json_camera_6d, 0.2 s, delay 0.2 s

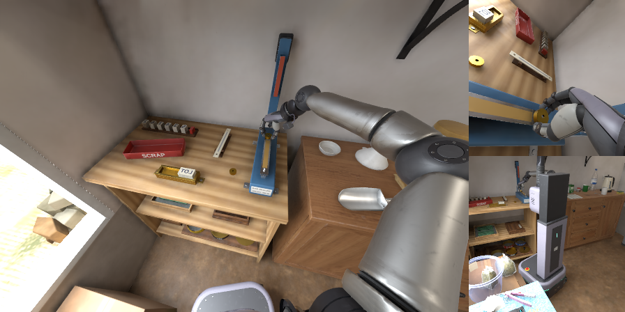R 135 -82 615, 1 71 71, -72 -48 50, 21, tips 11 23 104, 20 56 105, 6 56 105, -8 36 47. Base. Head -7 46. Camera 1283, 0 -70 -72
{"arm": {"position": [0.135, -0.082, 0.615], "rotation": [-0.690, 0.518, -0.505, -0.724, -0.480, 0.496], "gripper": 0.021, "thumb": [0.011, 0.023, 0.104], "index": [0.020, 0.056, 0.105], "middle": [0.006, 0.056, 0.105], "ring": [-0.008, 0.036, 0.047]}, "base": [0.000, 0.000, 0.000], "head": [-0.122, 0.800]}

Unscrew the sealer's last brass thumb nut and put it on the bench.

{"arm": {"position": [0.136, -0.082, 0.614], "rotation": [-0.019, 0.717, -0.697, -1.000, -0.012, 0.015], "gripper": 0.020, "thumb": [0.010, 0.022, 0.104], "index": [0.021, 0.057, 0.105], "middle": [0.006, 0.057, 0.105], "ring": [-0.008, 0.036, 0.047]}, "base": [0.000, 0.000, 0.000], "head": [-0.123, 0.799]}
